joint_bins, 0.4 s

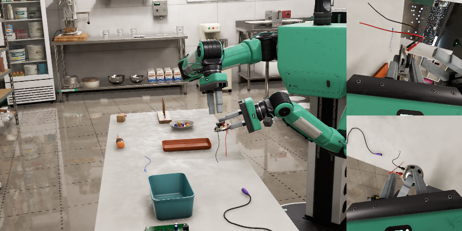R joints 79 27 -64 83 -103 91 73, 712 -108 221, 21 24 -95, -35 -89 -30, 38. L joints 30 -7 -21 97 -143 61 64, 686 -94 167, 57 -76 -31, 19 -25 95, 23. Torso joints 603. Camera 1933 719 606, -74 -62 -26, -63 77 -4

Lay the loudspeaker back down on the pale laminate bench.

135 116 126 104 140 154 169 88 128 128 128 128 128 128 128 2 128
